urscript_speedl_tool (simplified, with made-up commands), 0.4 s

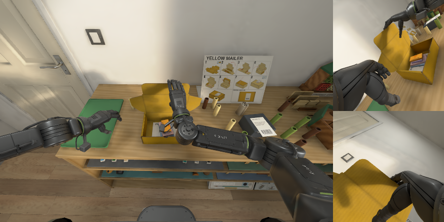R 18 366 421, -16 44 88, -8 -90 43, 81, tips 13 -11 103, 18 94 102, 4 90 105, -10 90 102, -24 88 85. L -223 447 309, 19 94 28, -53 34 -77, 52, tips 12 -7 105, 18 -71 105, 3 -72 105, -10 -72 102, -23 -73 92. Base. Head 0 49. Camera 620, 0 75 66, 100 0 0

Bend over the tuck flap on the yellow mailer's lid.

right: speedl(in_tool([0.013, -0.082, -0.033, 0.14, 0.01, 0.01]), a=5)
right: rq_move(6)
right: set_thumb([0.000, 0.000, 0.000])
right: set_index([0.000, -0.010, 0.003])
right: set_middle([0.000, 0.000, 0.000])
right: set_ring([0.000, 0.000, 0.000])
right: set_little([0.000, 0.004, -0.003])
left: speedl(in_tool([0.001, 0.000, -0.001, 0.00, 0.00, 0.00]), a=5)
left: rq_move(88)
left: set_thumb([0.000, 0.000, 0.000])
left: set_index([0.000, 0.000, 0.000])
left: set_middle([0.000, 0.000, 0.000])
left: set_ring([0.000, 0.000, 0.000])
left: set_little([0.000, 0.000, 0.000])
set_base([0.000, 0.000, 0.000])
set_head([0.00, 0.00])
